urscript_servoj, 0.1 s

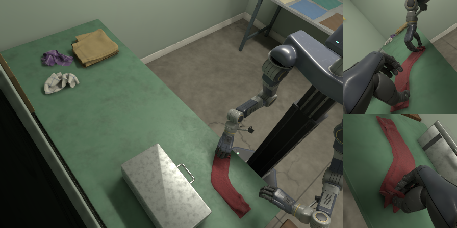R joints 1 -16 -7 111 22 -62 -39, 362 -97 817, 4 3 -100, 78 62 5, 10, tips 16 34 124, 21 59 126, 4 59 125, -13 58 122, -28 60 110. L joints 86 24 -69 92 86 -98 -83, 375 203 912, 8 -43 -90, -17 88 -44, 45, tips 15 -17 124, 21 -77 125, 4 -77 125, -13 -77 121, -28 -79 109. Torso joints 637. Base. Camera 1059 200 2041, -39 -45 -80, -83 55 10
servoj([0.0245, -0.2853, -0.1145, 1.9336, 0.3823, -1.0794, -0.6820]) # right
rq_move(229) # right
set_thumb([0.016, 0.034, 0.124]) # right
set_index([0.021, 0.059, 0.126]) # right
set_middle([0.004, 0.059, 0.125]) # right
set_ring([-0.013, 0.058, 0.122]) # right
set_little([-0.028, 0.060, 0.110]) # right
servoj([1.5046, 0.4104, -1.1975, 1.5988, 1.5038, -1.7183, -1.4470]) # left
rq_move(134) # left
set_thumb([0.015, -0.017, 0.124]) # left
set_index([0.021, -0.077, 0.125]) # left
set_middle([0.004, -0.077, 0.125]) # left
set_ring([-0.013, -0.077, 0.121]) # left
set_little([-0.028, -0.079, 0.109]) # left
set_torso([0.637])
set_base([0.000, 0.000, 0.0000])

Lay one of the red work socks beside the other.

servoj([0.0235, -0.2800, -0.1173, 1.9249, 0.3770, -1.0801, -0.6772]) # right
rq_move(255) # right
set_thumb([0.015, 0.038, 0.124]) # right
set_index([0.021, 0.053, 0.126]) # right
set_middle([0.004, 0.054, 0.125]) # right
set_ring([-0.013, 0.053, 0.122]) # right
set_little([-0.028, 0.054, 0.110]) # right
servoj([1.5037, 0.4109, -1.1973, 1.5990, 1.5041, -1.7179, -1.4462]) # left
rq_move(135) # left
set_thumb([0.015, -0.016, 0.124]) # left
set_little([-0.028, -0.080, 0.109]) # left
